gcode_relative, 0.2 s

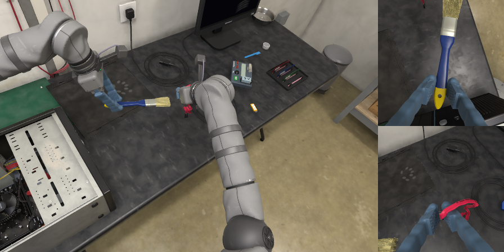R 802 -130 236, 58 38 -72, 55 -84 -1, 4. L 662 45 271, 13 -31 -94, -91 -41 1, 18. Camera 218 -192 879, 58 1 -82, 21 -97 13

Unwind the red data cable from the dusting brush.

T1 G91 G1 X-0.5 Y-8.7 Z-35.9 A-1.6 B3.5 C-7.5 S0.0
T2 G91 G1 X16.7 Y-3.8 Z-15.8 A-0.2 B0.0 C5.5 S0.4
